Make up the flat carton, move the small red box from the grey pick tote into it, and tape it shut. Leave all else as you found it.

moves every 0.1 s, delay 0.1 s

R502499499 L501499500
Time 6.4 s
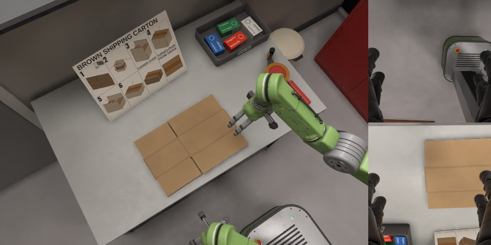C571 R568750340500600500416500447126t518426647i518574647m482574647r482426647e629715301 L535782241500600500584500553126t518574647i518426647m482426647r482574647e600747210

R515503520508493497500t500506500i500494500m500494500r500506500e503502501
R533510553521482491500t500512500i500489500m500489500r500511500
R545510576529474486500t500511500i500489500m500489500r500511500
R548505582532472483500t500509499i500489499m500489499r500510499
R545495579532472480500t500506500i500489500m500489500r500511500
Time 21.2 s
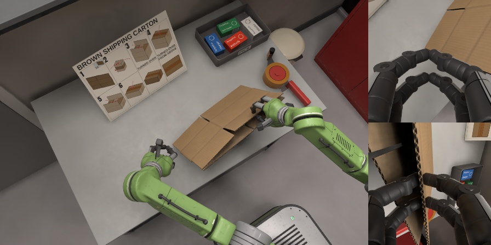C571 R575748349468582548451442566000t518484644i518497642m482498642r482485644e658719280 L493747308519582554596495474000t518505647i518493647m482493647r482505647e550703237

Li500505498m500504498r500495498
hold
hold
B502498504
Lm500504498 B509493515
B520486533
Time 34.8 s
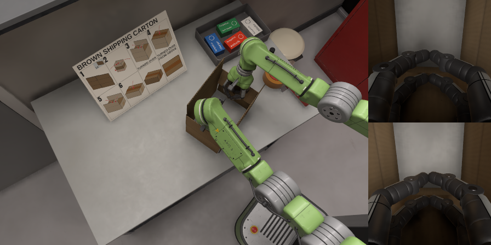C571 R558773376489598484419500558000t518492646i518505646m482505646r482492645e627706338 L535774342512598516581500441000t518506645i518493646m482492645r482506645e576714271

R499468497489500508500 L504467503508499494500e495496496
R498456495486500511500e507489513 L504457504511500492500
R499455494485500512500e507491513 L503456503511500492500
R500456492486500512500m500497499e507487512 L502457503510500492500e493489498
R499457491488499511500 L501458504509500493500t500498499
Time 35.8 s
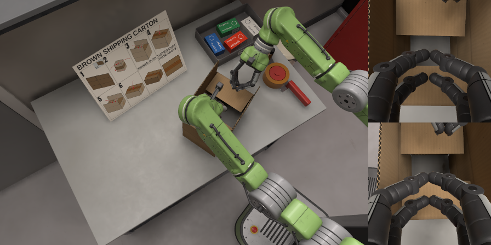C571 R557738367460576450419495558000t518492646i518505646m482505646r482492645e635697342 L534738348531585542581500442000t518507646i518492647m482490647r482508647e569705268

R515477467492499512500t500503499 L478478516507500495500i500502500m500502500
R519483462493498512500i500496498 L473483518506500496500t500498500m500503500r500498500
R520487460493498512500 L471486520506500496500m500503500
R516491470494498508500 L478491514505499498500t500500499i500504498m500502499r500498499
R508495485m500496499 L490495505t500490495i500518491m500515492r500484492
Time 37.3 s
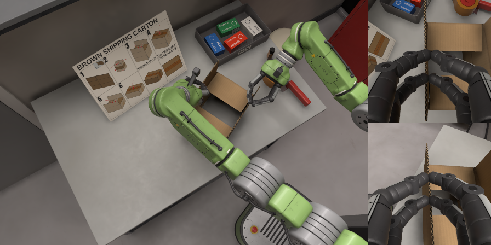C571 R566727348446558439420486558000t518492646i518505646m482505646r482492646e651704329 L520728359537576553581500442000t518508645i518495646m482492645r482506645e555685274

R494505493500498500500 L492504489500498500500
R488511488500496500500 L485509481500496500500
R489514490501496499500 L487513484500496500500
R495513495 L496514492
R496508501e495506505 L504508495i500503499r500497499
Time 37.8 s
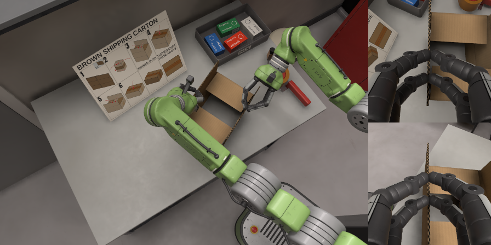C571 R562732345450559437417487554000t518492646i518505646m482505646r482492646e648705329 L515733354535576554584500445000t518508645i518495646m482492645r482506645e554688271

R494504506 L511503493m500503499
R488504510i500494498r500502499 L516504490t500498499
R482507513 L520506488m500502499
R479510515r500501499 L521510486r500499499
R479512514i500495498m500498499 L520512486i500504498
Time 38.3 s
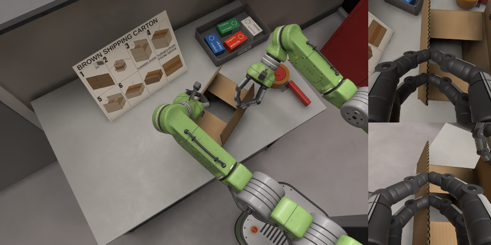C571 R555735350450559436417487554000t518492646i518504646m482504646r482492645e641704335 L523735349534577555584501446000t518508645i518495646m482491645r482504645e560700266

R487510509 L514510491
Rm500499499 L508506496r500501500
Rr500503499
Ri500496498m500500499
Rr500502499
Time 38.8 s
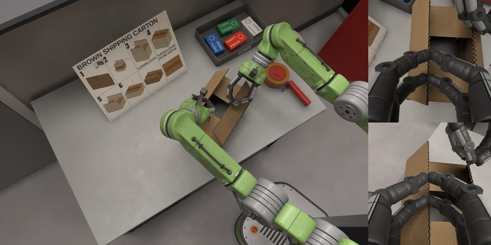C571 R551737352450559437417487554000t518492646i518504646m482503645r482491645e638704337 L526737347534577554584501446000t518508645i518495646m482491645r482504644e563704264

R499502501 L503503498i500503499
R494508505m500501500 L509508495
R489515509r500502499 L514513491
R489516508 L514514491t500502500i500498500m500499500r500505501
R492513506 L511510493t500511501i500488501m500491501r500514502
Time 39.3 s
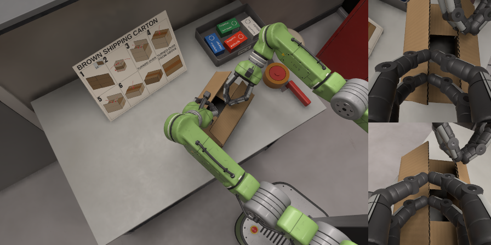C571 R548741354450559437417487554000t518492646i518505646m482504644r482490645e636703339 L529740345534577555584501446000t518508645i518495646m482490646r482505644e565707263

R496509504i500498499m500501500 L510508494t500516501i500481501m500486501r500519502
R497507502r500503499 L509507494m500486501
R499506501t500502499m500500499 L509508495m500490501
R499505501m500498500r500505499 L509509495499500499500i500496500
Ri500497498 L507512496r500501500
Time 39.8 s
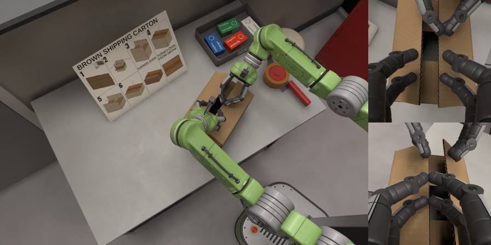C571 R546744356449559437417487554000t518492646i518505646m482504644r482490645e633703341 L533743342534577555584501446032t518524646i518477647m482473647r482523647e569712260

R501500502 L504514498t500499500m500502500
R505491507501500499500 L502519500m500504500
R511480515503501498500i500498499 L501524500i500501499m500504500r500499500
R521473527506501497500t500495500i500505500m500505500r500497500 L502526499m500504500
R528476533507501496500t500483501i500518502m500519502r500484502e507488514 L502522498i500501500e500504500
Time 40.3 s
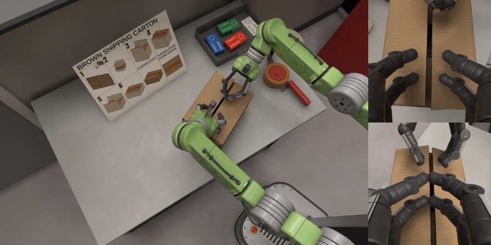C571 R548740360450561439417486554000t518492646i518505646m482505645r482491646e633701342 L533750342535576554584501446031t518523646i518477647m482478646r482521645e570715259

R520484524505500497500t500478500i500526501m500527501r500477501e504495511 L503515498m500499501
R508494509502500498500t500481500i500523501r500479501 L502508498m500498502r500504502
Ri500513500r500488500 Lm500497502r500505502
Rm500505500r500496500 Lm500496502r500506502
Rt500500501m500501500 Lr500507502
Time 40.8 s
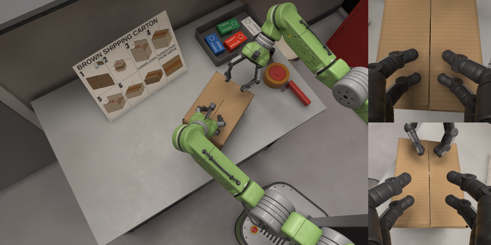C571 R555735369452567443417486554047t518468646i518531647m482531646r482469647e636698346 L534753342535577554584501446030t518523646i518477647m482480646r482520646e571716259

Ri500500499 Lm500494502
R511506502504497500500m500499500 Lr500508503
R529517508512492501500r500501500 Lm500493502
R543526512518487501500t500501500i500499500 Lm500492502r500509503
R547529514519485500500m500499500 Lm500492502
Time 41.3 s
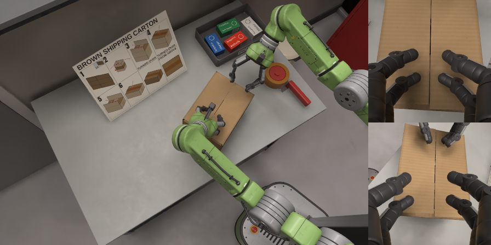C571 R562740371455572447414480546046t518469647i518531646m482531646r482469647e638701345 L534753342535577554584500446030t518523646i518477647m482480646r482520646e571716259

R547529514519484499500r500501500 Lr500510502
R547529514519484498500 Lm500493502
R547530514518483498500 Lr500510502
R547530514518482497500 Lm500493502r500510502
R547530514517482496500
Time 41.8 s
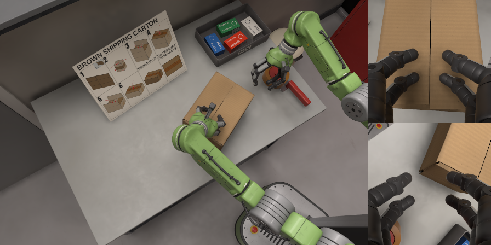C571 R586755380468587463405471512045t518470647i518530647m482530647r482470647e648711340 L534753342535577554584501446030t518523646i518477647m482478647r482523646e571716259

R547530514517482495500
R547530514516481495500
R547530514515481494500 Lm500493501
R547530513514481493500
R547530513514480492500
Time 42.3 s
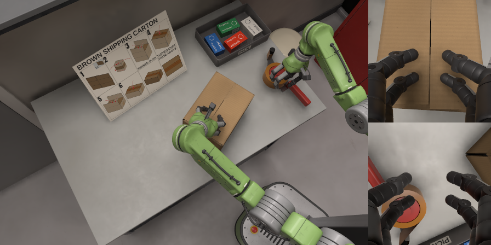C571 R611771388484597482406479473045t518470647i518530647m482530647r482470647e657724334 L534753342535577554584501446030t518523646i518477647m482477647r482524647e570716259

R547530514514480492500
R547530514513480491500 Lr500507502
R537524510510484492500
R519512505506492496500 Lm500496501
hold
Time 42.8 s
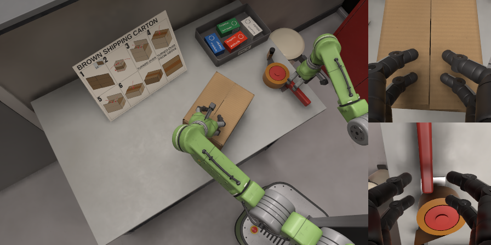C571 R632785395499600499418499443044t518470647i518530647m482530647r482470647e664736328 L534753342535577554584501446030t518523646i518477647m482475647r482524647e570716259

hold
Lm500497501
R500500499
Lr500506502
R500501500 Lm500498501
hold
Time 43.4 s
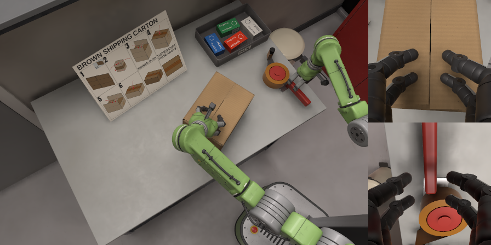C571 R633785395500600500418500442044t518470647i518530647m482530647r482470647e665737327 L534753342535577554584500446030t518523646i518477647m482475647r482524647e570716259

hold
Lm500499501
hold
R500502499t500503500i500497500m500497500r500503500 Lr500505502
R499515499t500504499i500496499m500496499r500505499
R499528499500499499500t500509498i500488497m500488497r500513497 Lm500499500
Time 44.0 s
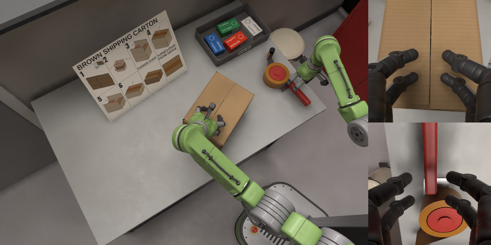C571 R633786396500600500418500443042t518471647i518529647m482529646r482471647e665737327 L534753342535577554584501446030t518523646i518477647m482476647r482524647e570716259

R500530499t500504500i500496500m500496500r500504500
R500524499500500500500t500504499i500494499m500494499r500506499 Lr500504502
R500513499t500511497i500485496m500485496r500515495 Lm500499500
Rt500499501i500501501m500501501r500498501 Lm500500501
Ri500505502 Lm500501500r500504501
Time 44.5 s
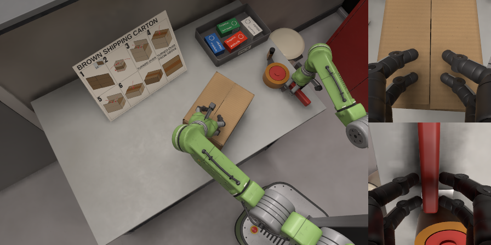C571 R632798396500600500418500442019t518482644i518517644m482517644r482483644e665740326 L534753342535577554584500445030t518523646i518477647m482476647r482524647e570716259

Rt500499501i500499501m500500501r500501501
Rt500513496i500482494m500483494r500518494 Lr500503501
Rt500523491i500469486m500469486r500532486
Rt500498501i500503501m500503501r500498501
Rt500505499i500490497m500491498r500511497 Lr500502501
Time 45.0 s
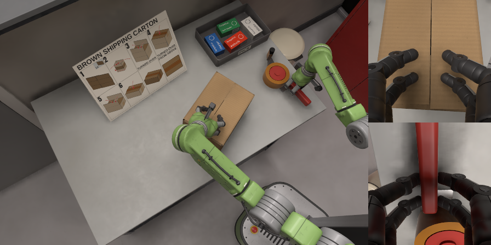C571 R632798395500600500418500442016t518483645i518516645m482516645r482484645e665740326 L534753342535577554584500446030t518523646i518477647m482476647r482524647e570716259

Rt500514494i500478490m500479491r500523489 Lm500501500
Rt500522489i500467483m500468483r500533482
Ri500469483 Lr500501501
Rm500470484 Lm500502500
hold
Lr500501500
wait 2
Lr500500501
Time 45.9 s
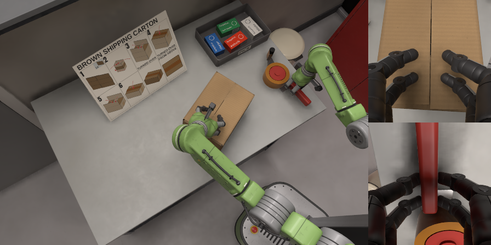C571 R632798395500600500418500442016t518484645i518515645m482516645r482484645e665740326 L534753342535577554584500446030t518523646i518477647m482476647r482524647e570716259

R500498500
Lm500503500r500499501
Lm500503499
hold
Lr500499500
R499492500500501500500
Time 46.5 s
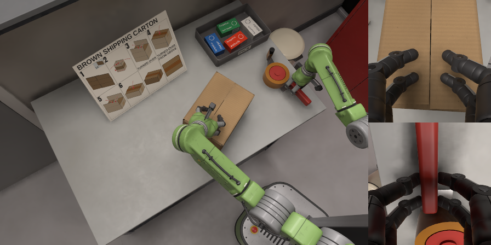C571 R632797396500600500418500442016t518484645i518515645m482516645r482484645e665740326 L534753342535577554584500446030t518523646i518477647m482477646r482524647e570716259

R496479502500502501500
R493471504502511505500
R490470505504525511500 Lr500498500
R489473506505536516500
R486476507506540519500t501519491m500469482r500531483
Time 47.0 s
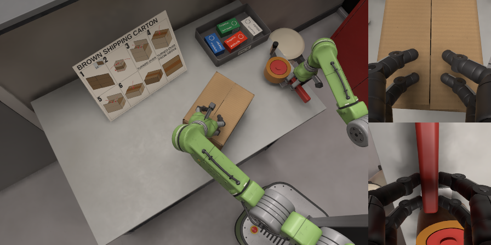C571 R630788397494600502410495457015t518484644i518516645m482516645r482484645e665738326 L534753342535577554584500446030t518523646i518477647m482478646r482524647e570716259

R484479508504540520500 Lm500501501
R484480509501539522500 Lr500498501
R484480509498538523500
R483480509498538524500 Lr500498501
R483481508496537525500 Lr500498500
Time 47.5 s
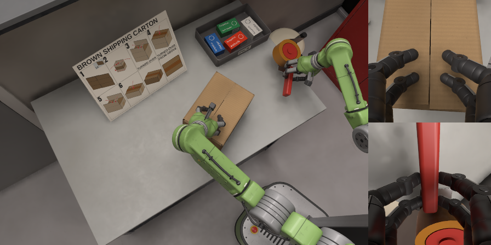C571 R621778402467593518410463524015t519484644i518516645m482516645r482484645e669739321 L534753342535577554584500446030t518523646i518477647m482478647r482523647e570716259

R484481508493534527500 Lr500498500
R484481509491532528500 Lm500501500
R483481509491532528500
R483481508489531529500
R483481508487528530500
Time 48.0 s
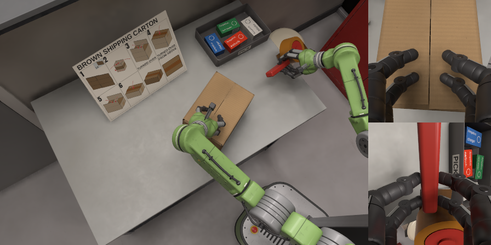C571 R611768407443575534466441573015t519484644i518516645m482515645r482484645e672740316 L534753342535577554584500446030t518523646i518477647m482477647r482523647e570716259

R484482508485525532500
R483482509484524532500 Lm500501500
R483483509483523533500
R483482508481520534500 Lm500501500
R483483508480517534500 Lm500501500
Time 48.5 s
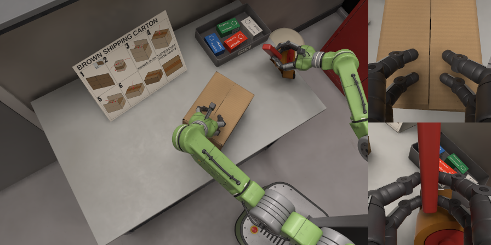C571 R602758413426550546533467589016t519484644i518516645m482515645r482484645e673741312 L534753342535577554584500446030t518523646i518477647m482477647r482523647e570716259

R482483509480515535500t499519492m500470483 Lm500500499
R482482509479513535500
R483483508477509536500
R483481509477506537500 Lm500501500
R482482509477506537500 Lm500501501r500499500
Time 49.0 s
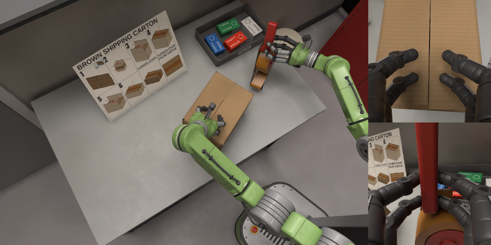C571 R592749418417519552555532577016t518484645i518515645m482516645r482484645e672742313 L534753342535577554584500446030t518523646i518477647m482477646r482522646e570716259

R486486507482505529500
R493493502491502514500
hold
R501498499500500500500
hold
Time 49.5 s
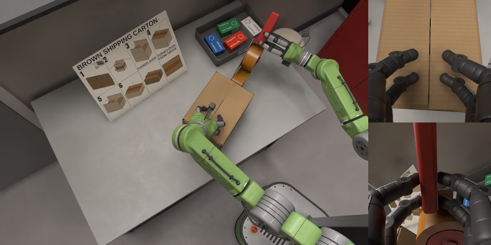C571 R587744421416500554539569561016t518483645i518515645m482516645r482484645e670743316 L534753342535577554584500446030t518523646i518477647m482477646r482523646e570716259

R497499494497500502500
R492500484492500506500 L502506499
R490491480491500506500 Lr500499501
R492476484497500503500
R491457487505500498500t501521490i500471484r500528484
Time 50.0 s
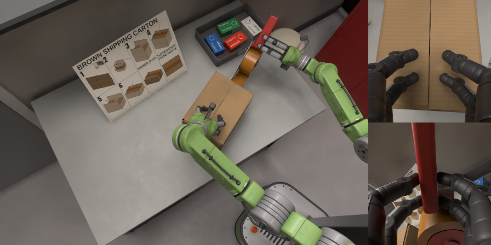C571 R585743416416500555536575555016t517483646i518514645m482518645r482486645e671743312 L534753342534577554584500446030t518523646i518477647m482477646r482523646e570716259

R488446483511500493500 Lr500500501
R481436472522499485500
R472431457536499476500
R465441447540500474500
R463463444533500479500m500467482r500529484
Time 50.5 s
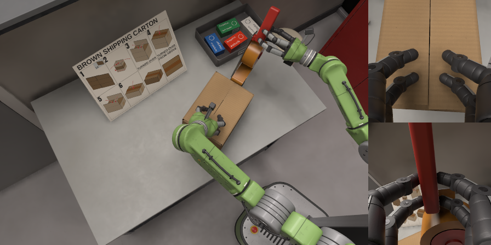C571 R577716404416500554549544575016t517483645i518515645m482517645r482486645e671737308 L534753342535577554584500446030t518523646i518477647m482477647r482522646e570716259

R470486455522499486500 Lr500501501
R483500473512499492500
R493505489505500497500m500469484r500531483
hold
Lr500502501
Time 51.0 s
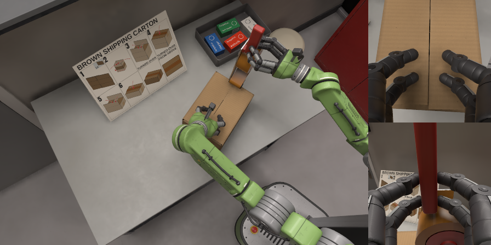C571 R565708385416500555555503584016t518483645i518515645m482516644r482484645e671734303 L534753342535577554584500446030t518523646i518477647m482477647r482522647e570716259

hold
hold
R491502485
R481504471499500501500
R476506465496499503500
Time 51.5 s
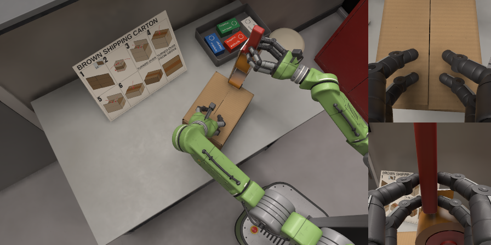C571 R564708384416499555555503584016t518483645i518515645m482516645r482484645e672734303 L534753342535577554584500446030t518523646i518477647m482477647r482522646e570716259

R478507467493499504500
R480507470493500504500 Lr500503501
R482506473495500503500 L500503499
R486503479499500500500 L490487498498500503500
R489499483504500496500 L478467498497500507500
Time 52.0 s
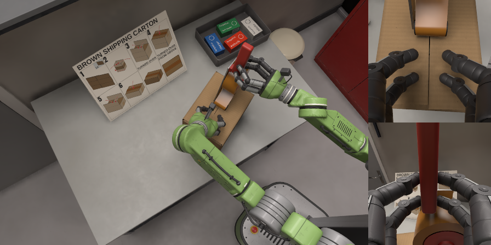C571 R553710368416499555554515583016t518484645i518515645m482515644r482483645e671734300 L534753342535577554584500446030t518523646i518477647m482477647r482523647e570716259

R485495476512499491500 L464451501498500511500r500501500
R477493463519499487500m500472485 L456451503499499514500r500499500
R468497449526500482500 L455457510499499515500r500498499
R462504441531500479500t500520491r500534482 L460466519498498515500
R459517438533500477500 L476476528497498514500
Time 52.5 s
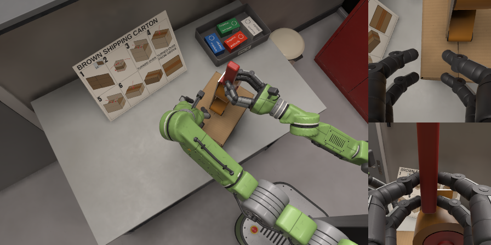C571 R543707352416499555554487583016t518484645i518515645m482515644r482483645e665735300 L515734343519584551583514446030t518523646i518477647m482477647r482524647e561701264

R461528441532499477500 L493485535496498512500
R467536449530499479500m500470484r500532483 L512493541494498509500
R474536458526499482500i500471485m500468483r500529484 L526498544493497507500
R481533468521500485500 L537504544493497507500
R487528476516499489500 L542510541492497507500
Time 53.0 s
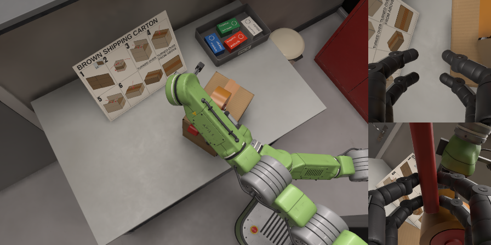C571 R525719324416499555539429559016t518483646i518515645m482518645r482486645e653736295 L512727361503590543581523447030t518523646i518477647m482477647r482523646e562687278

R492520484511499493500 L548519531492498504500
R496514490506499495500 L553526520492498502500e528508518
L553533505491498499500e526520509
R500502498 L549534494491499496500e521522504
R501500499499500501500 L540535485492500493500e513522499
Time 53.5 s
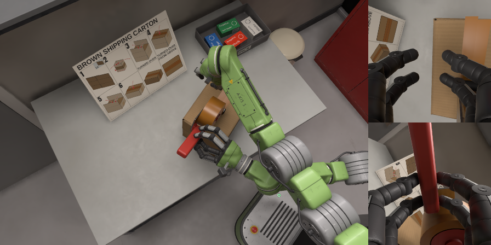C571 R520729317416500554527414543016t518483646i518514645m482518645r482486645e649736293 L535738374497596529582519447030t518523646i518477647m482477647r482523646e575688289

L530534481493500491500
L519533482494500491500
R498500497 L512530486495500492500
R490501485499500501500 L506518493
R482502471500500500500 L503507497
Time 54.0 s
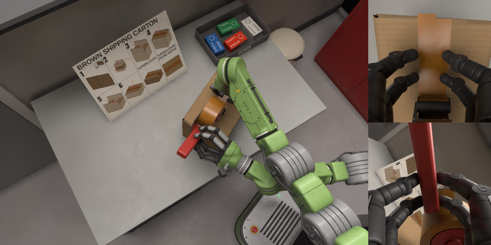C571 R520729317416500554527414542016t517483646i518514645m482518645r482486645e649736292 L549755367510598518584501446030t518523646i518477647m482477647r482523646e579697288

R475502461 L503507497m500499500
R473503459500500500500 Lr500501501
R474503461
R478503466 Lm500500501
R483500474503499497500 Lr500502502
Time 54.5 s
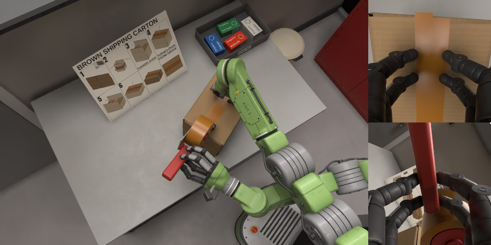C571 R509730299416499555527412540016t517482646i518514645m482518645r482486645e636731285 L549755367511598518584501446030t518523646i518477647m482477646r482522646e579696288

R488498481508499494500
R494501490t501522489m499466481 Lr500503502
R499504497500500500500t501521490m499471484r499533483 Lm500500501
R504504505497500502500
R507499510
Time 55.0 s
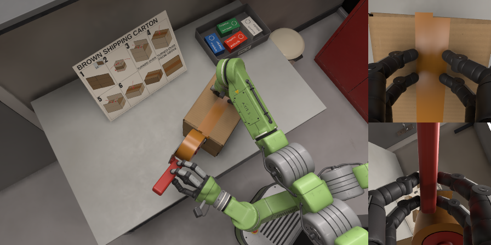C571 R503732290416500554522409534016t519483646i518515645m482514644r482482646e629727280 L549755367511598518584500446030t518523646i518477647m482477646r482522646e579696288

R508496512503500498500 Lm500500501r500503502
R507494510507500496500
R505504506m500473485 Lr500504502
R504517505t499520490m500475486r500536481 Lm500500501
R503528504
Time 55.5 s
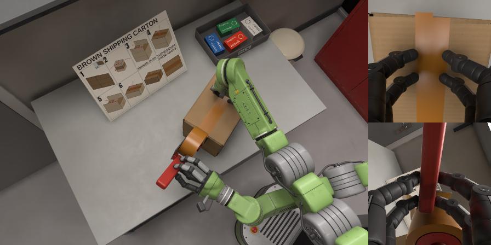C571 R505732294416500554521408533016t520484645i518516645m482511644r482480646e632730282 L549755367511598518584501446030t518523646i518477647m482477647r482522646e579696288

R503526504501500499500
R510505514492500505500m500477487 Lm500499501r500505502
R518482526483500512500
R524470534478501515500
R524472533479501514500e523505515 Le499504499
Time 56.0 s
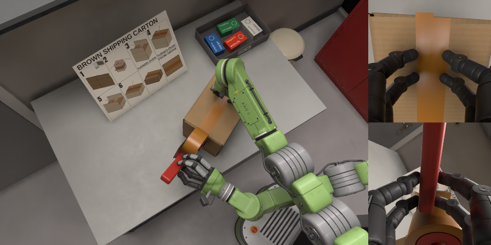C571 R508738299416500554529416546016t519484645i518516645m482511644r482480646e636734285 L549755367511598518584500446030t518523646i518477647m482478647r482522647e579696288

R516482522487501509500
Lm500498501r500505502
hold
hold
R483506476505500497500
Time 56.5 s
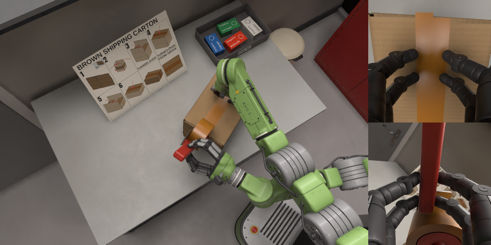C571 R514730307416500554540434563016t519484646i518515645m482511644r482480646e642735289 L549755367511598518584501446030t518523646i518477647m482478647r482522647e579696288

R467509452509500494500
R464500446514500491500m500474486r500536480 Lr500506502
R473493458519500487500 L501505497m500497501
R483490471521500485500 L502492498
R491493483522499485500r500535481 L499477500501500501500
